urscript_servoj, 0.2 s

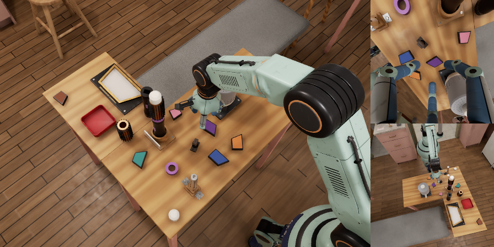R joints 20 31 96 3 46 47, 484 -184 148, 0 0 -100, 36 -93 0, 56, tips 0 -36 147, 31 18 147, -31 19 146. Torso joints 290. Base. Camera 299 296 1084, 21 -40 -89, -87 -50 2
servoj([0.3558, 0.5464, 1.6714, 0.0565, 0.8088, 0.8155])
rq_move(154)
set_thumb([0.000, -0.036, 0.147])
set_index([0.031, 0.018, 0.147])
set_middle([-0.031, 0.019, 0.146])
set_torso([0.290])
set_base([0.000, 0.000, 0.0000])

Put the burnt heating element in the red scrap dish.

servoj([0.3111, 0.5603, 1.7175, 0.0654, 0.7486, 0.4191])
rq_move(155)
set_base([0.000, 0.000, -0.0004])
